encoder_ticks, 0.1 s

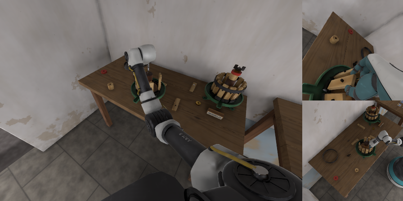R joints 56 1 77 3 -89 -18, 674 -239 209, 6 -15 -99, 96 27 2, 15, tips 15 27 124, 15 69 125, 7 45 63, -10 43 56, -22 42 51. Torso joints 311. Base. Head -26 43. Camera 97 -39 632, 61 -32 -72, -44 -90 3
2680,2057,2919,2080,1031,1843,15,15,27,124,15,69,125,7,45,63,-10,43,56,-22,42,51,311,0,0,2048,1753,2538

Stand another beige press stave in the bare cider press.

2672,2057,2920,2080,1037,1843,0,16,38,122,16,58,122,7,45,63,-10,43,56,-21,41,51,311,0,0,2048,1754,2538
